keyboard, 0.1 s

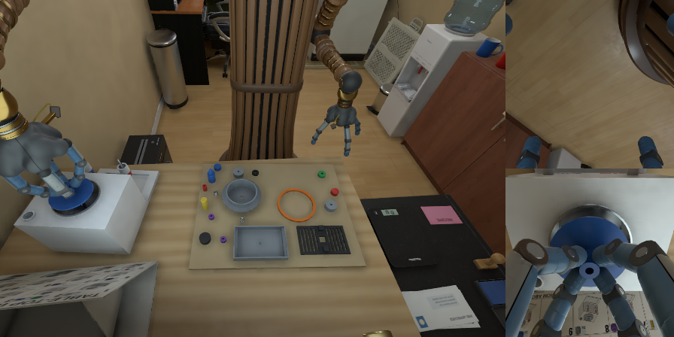R -446 489 345, 0 100 0, 69 0 -73, 16, tips 0 -18 178, 18 0 178, 0 18 178, -18 0 178. L 422 740 841, 11 99 0, -97 10 -22, 195, tips 0 110 179, 110 0 179, 0 -110 179, -110 0 179. Base. Camera 1492, 3 76 65, 100 -4 0

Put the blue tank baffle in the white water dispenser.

R> f2 x15
